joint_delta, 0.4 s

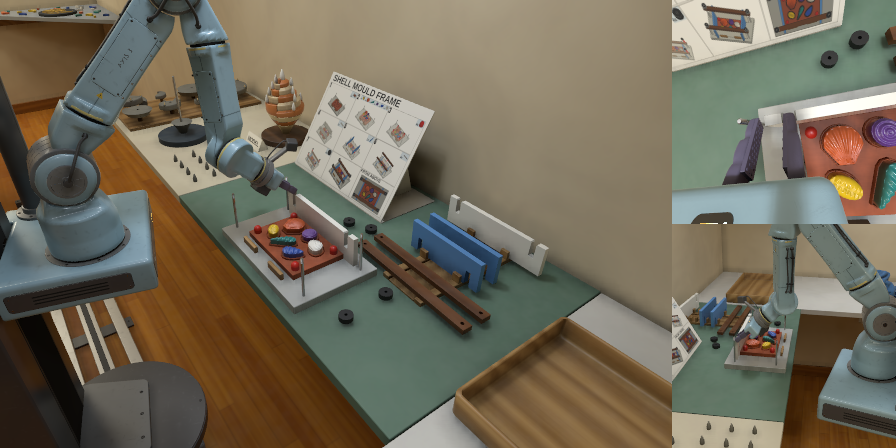R joints -11 36 -17 142 138 57 0, 515 20 103, 71 19 -67, 25 -97 -1, 24. Torso joints 510. Base. Camera 265 -961 657, 29 78 -55, 94 -35 0

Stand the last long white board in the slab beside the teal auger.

R549503512394439402599500 B500500500
